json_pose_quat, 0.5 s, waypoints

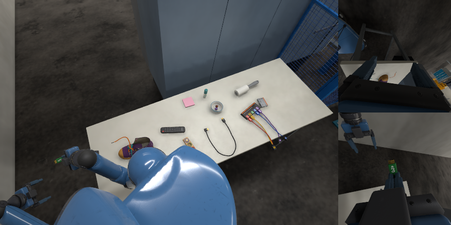R 526 -99 359, 77 19 -61, 60 -56 58, 6. L 630 97 179, 8 -49 -87, 81 -47 34, 94. Base. Camera -67 -129 1250, 26 -41 -87, -88 -48 -4
{"right": {"position": [0.526, -0.099, 0.359], "rotation": [0.124, 0.773, 0.454, 0.426], "gripper": 0.006}, "left": {"position": [0.630, 0.097, 0.179], "rotation": [0.242, 0.854, 0.453, -0.082], "gripper": 0.094}, "base": [0.000, 0.000, 0.000]}

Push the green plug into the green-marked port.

{"right": {"position": [0.525, -0.101, 0.359], "rotation": [0.124, 0.773, 0.454, 0.427], "gripper": 0.000}, "left": {"position": [0.629, 0.095, 0.179], "rotation": [0.243, 0.856, 0.450, -0.077]}, "base": [-0.002, -0.003, -0.010]}
